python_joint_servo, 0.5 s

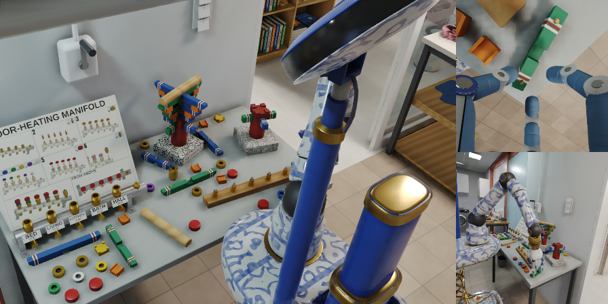R joints 54 37 -9 111 28 33 -5, 305 -372 798, 16 3 -99, 17 -99 0, 38, tips 0 -27 147, 23 14 146, -23 14 146. Torso joints 489. Base. Camera -489 789 1964, 56 -52 -64, -62 -78 9
arm.servo_j([0.943, 0.640, -0.165, 1.946, 0.493, 0.569, -0.093])
arm.gripper.move(0.038)
arm.move_thumb(0.000, -0.027, 0.147)
arm.move_index(0.023, 0.014, 0.146)
arm.move_middle(-0.023, 0.014, 0.146)
torso.move(0.489)
base.move(0.000, 0.000, 0.000)

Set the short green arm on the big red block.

arm.servo_j([0.965, 0.669, -0.147, 1.950, 0.505, 0.537, -0.126])
arm.gripper.move(0.039)
arm.move_index(0.024, 0.014, 0.147)
arm.move_middle(-0.024, 0.014, 0.147)
